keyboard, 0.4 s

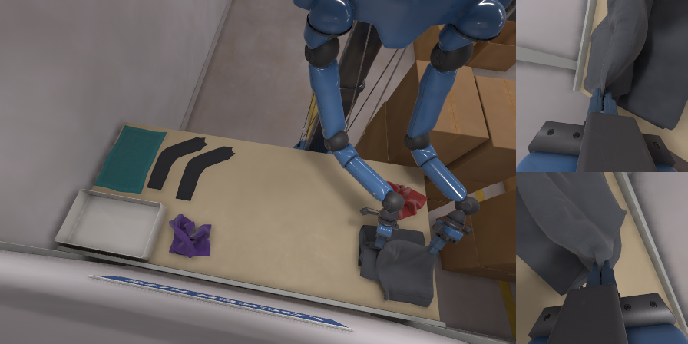R 516 1060 155, 4 83 -55, -48 -47 -74, 6. L 733 1062 129, -40 63 -67, 7 75 66, 6. Base. Camera 1186, 0 91 42, 100 0 0

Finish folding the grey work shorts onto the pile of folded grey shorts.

R> d4 f23 w27 i1 L> d4 f23 w28 i1 x1
